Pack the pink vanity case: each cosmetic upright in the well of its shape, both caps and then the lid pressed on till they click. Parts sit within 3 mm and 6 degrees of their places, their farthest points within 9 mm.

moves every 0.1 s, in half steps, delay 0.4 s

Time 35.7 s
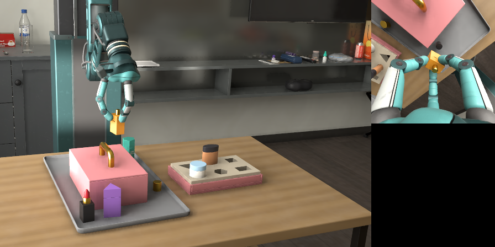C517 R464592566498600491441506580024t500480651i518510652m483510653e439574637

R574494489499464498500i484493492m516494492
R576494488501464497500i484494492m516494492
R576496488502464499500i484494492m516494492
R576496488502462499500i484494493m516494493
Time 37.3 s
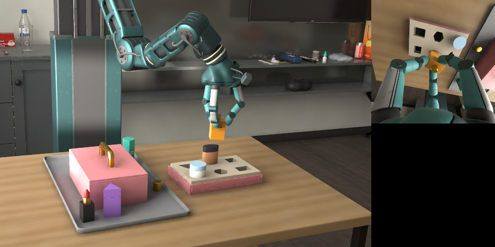C517 R529589555504600496401503484024t500480651i518510652m483510652e470556603

R517550497500490500500i484494492m516494492
R504554500i484494493m516495492
R500548500i484495493m516495492
R500536500i484495493m516495492
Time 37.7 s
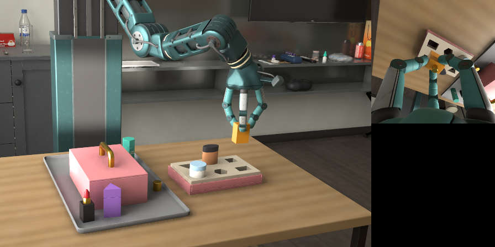C517 R543591553505600498408503462024t500480651i518510652m483510652e480545596

R500522500i484494493m517494492
R500512500i484494492m517494492
Ri484495492m516495492
Ri484495492m516495492
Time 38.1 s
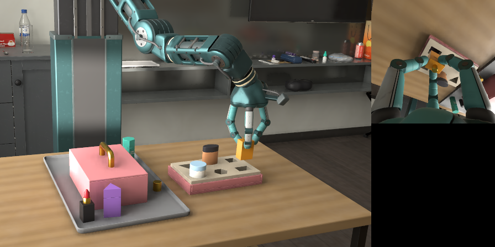C517 R545602553504600498409503458024t500480651i518510652m483510652e482543595

Ri484495493m516495492
Ri484495493m517495492
Ri484495493m517495492
R498502501502500499500i484495493m517495492
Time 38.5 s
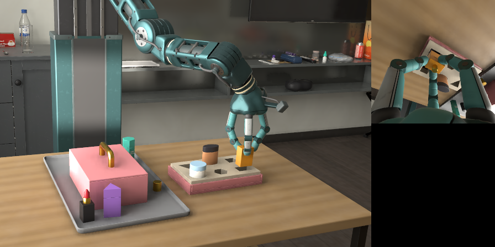C517 R545605553505600498409503458024t500480651i518510652m483510652e482543595

R498504501i484495493m516495492
R497508499502502499500i484495493m516495492
R499512498502502499500i484495492m517495492
R499512498502500499500i484495492m517495492
R500510500i484495493m517495493
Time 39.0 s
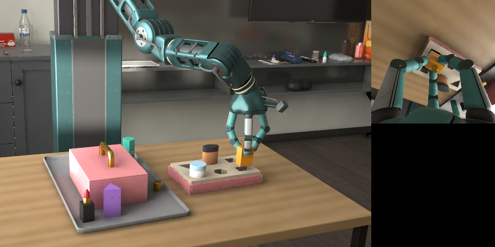C517 R545605553505600498409504458024t500480651i518510652m483510652e482543595

R500508500i484495493m516495492
Ri484495493m517495492
R500500500i483495493m517495492
Ri484495493m517495492
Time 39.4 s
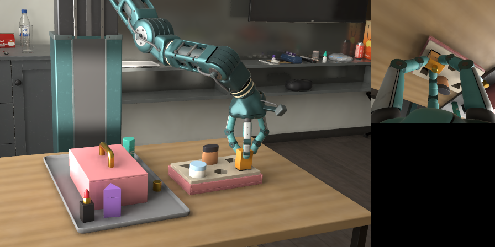C517 R545608553506600500409505458024t500480651i518510652m483510652e482542594

Ri483495492m517495492
Ri483495492m517495492
R500500500i483495492m517495492
R500504500i483495492m517495492
R500510500i483495493m517495492
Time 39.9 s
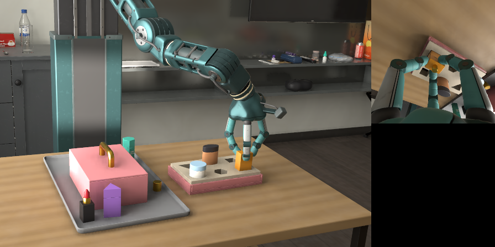C517 R545609553506600500409505458024t500480651i518510652m483510652e482542594

R500518500i484495493m517495492
R500524500i483495493m517495492
R500520500i483495493m518495492
R498514501t500505498i487496494m513496494
Rt500502499i495499498m505499498
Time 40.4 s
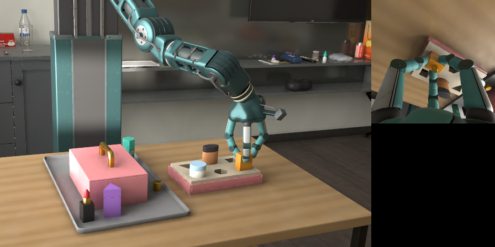C517 R545611553506600500409505458024t500480651i518510652m483510652e482542594

R500498500t500499500i501500500m499500500
Rt500499500
Rt500498500i501501500m499501500
Rt500497500i502501500m498501500
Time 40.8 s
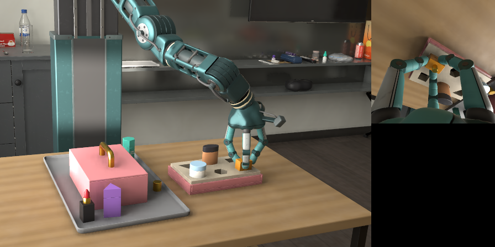C517 R545615553506600500409505458024t500480651i518510652m482510652e483540593

Ri503502500m498501500
Ri502501500
Rt500499500m498501500
R500494500t500498501i501500500
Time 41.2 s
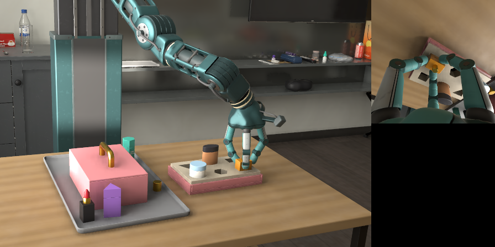C517 R545614553506600500409505458029t500478652i520512653m480511653e483540593

R497484499
R496470497500502500500
R492462493500506500500t500499500
R481462486500512500500
R468468479500518500500t500501500i499500500m501500500
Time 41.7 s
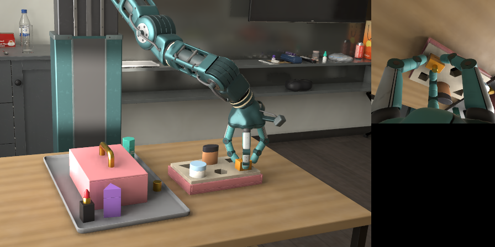C517 R545614553506600500409505458034t500475652i522513653m478513653e483540593

R455478468500526500500t500505499i495497498m505497498
R444490461498532501500t500503500i498499500m502499500
R439496456497536499500t500503499i495497499m504497499
R438496455497536499500t500506498i491495497m509495497
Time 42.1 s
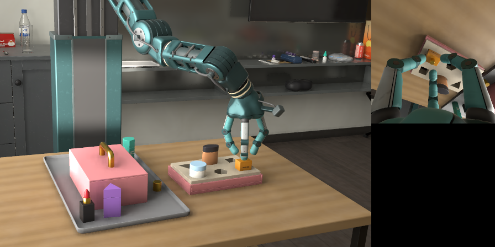C517 R543607551506600500407505463036t500474652i523513653m478513653e480544594

R439496456500536500500t500499500i501500500m499500500
R439498456500536500500
R439498456498536501500i505503502m495503502
R438498455498536501500t500499501
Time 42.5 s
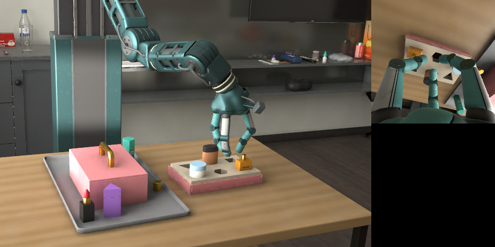C517 R532604543506600497401505484028t500477652i519511652m481511652e472550595

R440496454498536501500
R439498456498536501500
R439496456498538501500
R438496455498538501500
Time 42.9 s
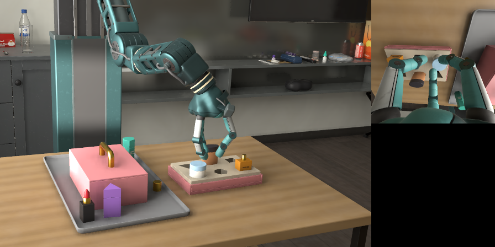C517 R518603534505600495401506511028t500477652i519511652m481511652e465554595

R440496454497536499500
R438496455497536499500
R439496456498536501500
R439496456498536501500
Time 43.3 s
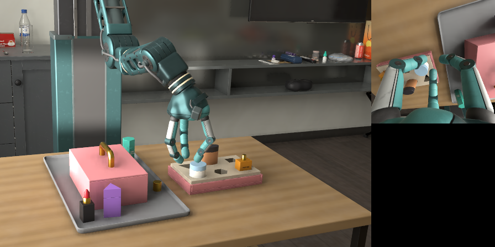C517 R505602524503600493407506537029t500477653i520511652m480511652e459555594

R439496456498536501500
R438498455498536501500
R440498454498536501500
R441498455498536501500
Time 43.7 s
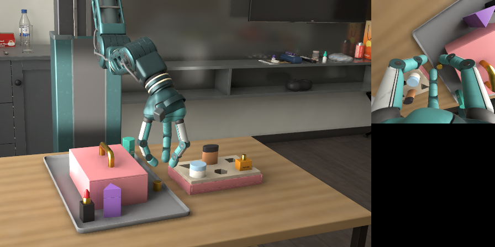C517 R492601515502600491421507561029t500477653i520511652m480511652e455554592

R444500461498534501500
R451504466498528501500
R465510474498520501500
R476512481498514501500
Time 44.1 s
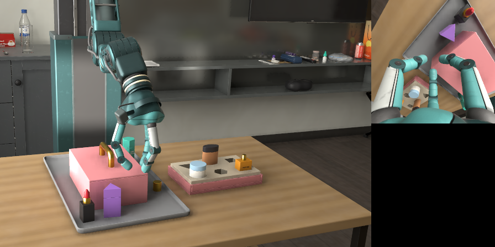C517 R479601505499600491440507580029t500477653i520511652m480511652e452552588

R488512491
R496510497500502500500
hold
hold
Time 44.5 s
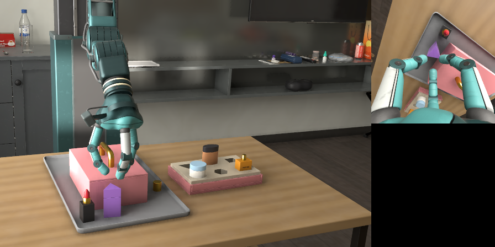C517 R468602497497599490458508590029t500477653i520511652m480511652e449548584

R501502502
R503508501
R502516499t500503500i498499500m502499500
R501524497t500505500i496498500m504498500
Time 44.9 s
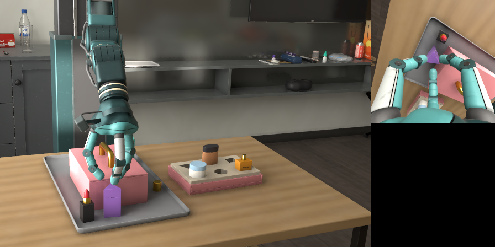C517 R466604496497599490461508592029t500477653i520511652m480511652e449548583

R501528497t500505500i496498500
R502524499t500505500i496498500m504498500
R500516500t500505500i496497500m504498500
Rt500500499i499500500m502499500
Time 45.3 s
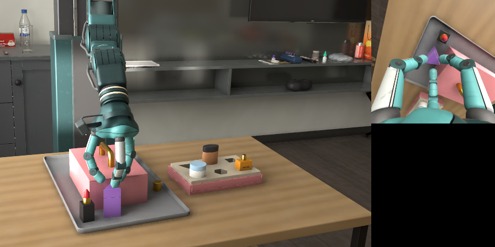C517 R467606496497599490461508592027t500479653i519511652m481511652e449548583

R500504500t500504498i494497497m505497497
Rt500508496i489494494m510494494
Ri490494495m509495495
hold
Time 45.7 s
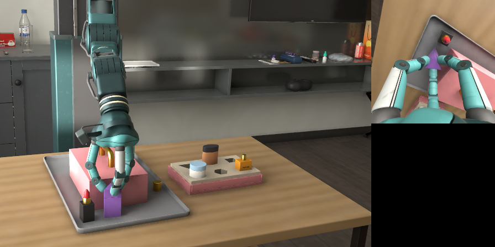C517 R467610496497599490461508592019t500483653i516509653m484509653e449547582

hold
R498492501
R498482501
R500466500
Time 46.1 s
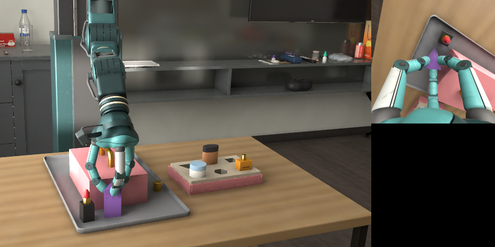C517 R467611496497599490461508592017t500484652i515509652m485509652e449547582

R500456500
R502460499
R500472500
R500486500
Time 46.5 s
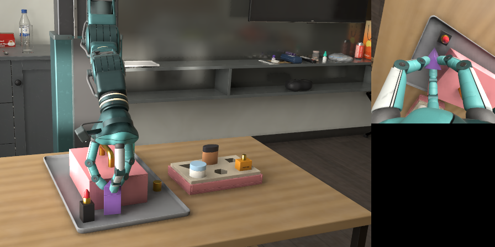C517 R467608496497599490461508592017t500484652i515509652m485509652e449547582

hold
hold
R502492499
R502482499
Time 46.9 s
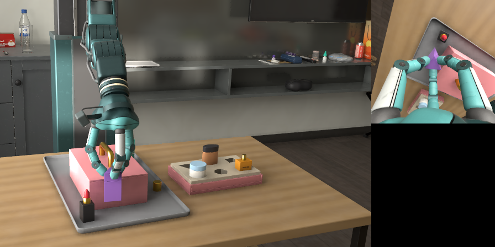C517 R467601496497599490461508592017t500484652i515509652m485509652e449547583

R500468500
R498456501
R502444503500498500500
R507442508500494500500
R513456520500488500500
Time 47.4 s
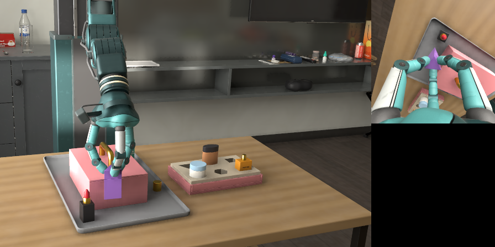C517 R467599496497599490461508592017t500484652i515509652m485509652e449547582

R523472533500482500500
R534492548502472499500
R541504557502466499500
R544512562500464500500t500508496i489493494m510494495
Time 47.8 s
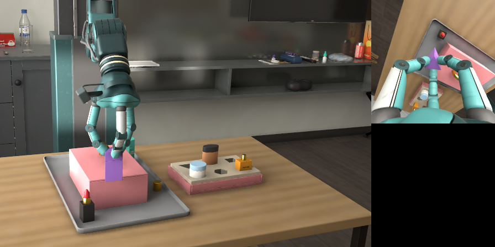C517 R467588497497599490459508591017t500484652i515509652m485509652e449547582

R544514562500464500500t500509496
R544516562503462501500i488493493m511493494
R546514561503462501500t500510496i487492493m512493494
R544514562502464499500i488492493
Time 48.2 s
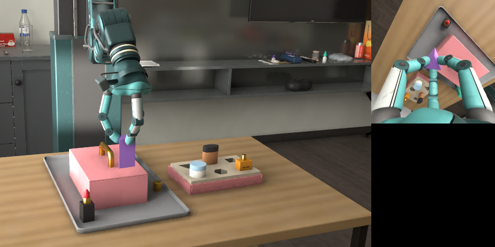C517 R474585506499599489443508582017t500484652i515509652m485509652e450551587

R544514562502464499500
R544514562502462499500
R544514562502462499500
R544514562502464499500
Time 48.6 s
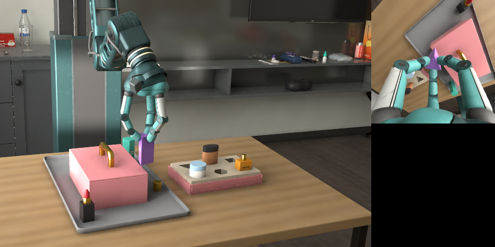C517 R484588519501599490422508563017t500484652i515509652m485509652e452557595

R546514561502464499500
R544514562502464499500
R543514561500464500500
R538516552500468500500
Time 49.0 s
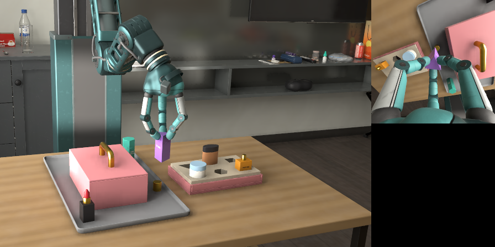C517 R493591533504599491408508539017t500484652i515509652m485509652e453561602

R531520542502474499500
R520522528502484499500
R511522515502492499500
R504516507
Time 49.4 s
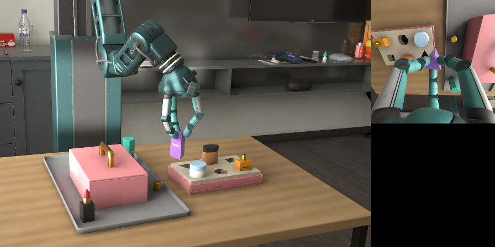C517 R503594546507600493401508513017t500484652i515509652m485509652e455564607

R501510502
R500504500500500500500
hold
hold
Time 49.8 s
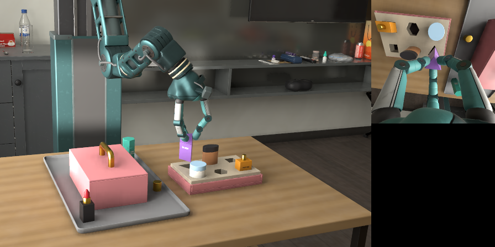C517 R508599553508600494400508500017t500484652i515509652m485509652e455565610

R499502498501500502500
R498504497503500501500
R499508498503500501500
R499512498503500501500
R500514500
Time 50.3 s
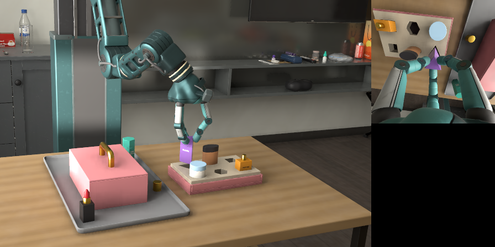C517 R508600553508600494400508499017t500484652i515509652m485509652e455565611

R499512498
R500510500
R500506500
hold
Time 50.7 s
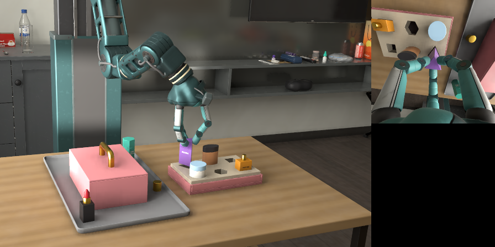C517 R508602553507600496400507499017t500484652i515509652m485509652e455565610

hold
hold
R500504500
R500512500
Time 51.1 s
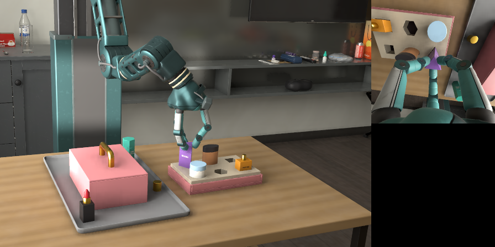C517 R508604552507600497400507500017t500484652i515509652m485509652e455565610

R500520500
R500524500
R498520501
R500514500t500507496i491494495m509495495
R500506500t500502499i497498499m503498499
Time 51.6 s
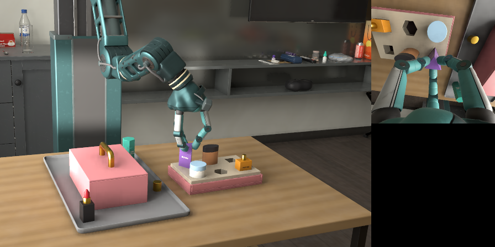C517 R508605552507600497400507499017t500484652i515509652m485509652e455565610

R500500500t500499500i501500500m499500500
R500500500t500499500i501501500m499501500
Rt500498500i501501500m499501500
Rt500498500i502501500m498501500
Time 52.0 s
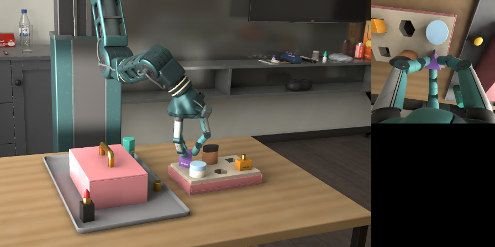C517 R508610552507600497400507500017t500484652i515509652m485509652e455566611

Rt500495500i504502500m496502500
Ri503502500
hold
R500498500
